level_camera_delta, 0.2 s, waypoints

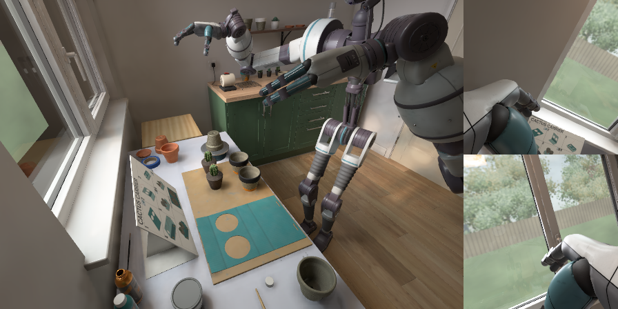R -181 105 1043, -44 54 -72, -89 -36 28, 119, tips 21 -14 152, 30 130 154, 6 130 155. L 125 156 533, -60 55 58, 70 1 71, 119, tips 21 13 152, 30 -130 154, 6 -130 154. Base. Camera 760, -3 55 84, 100 5 0

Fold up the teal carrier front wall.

R499500500500500500500t500500500 L499500500 B511532460
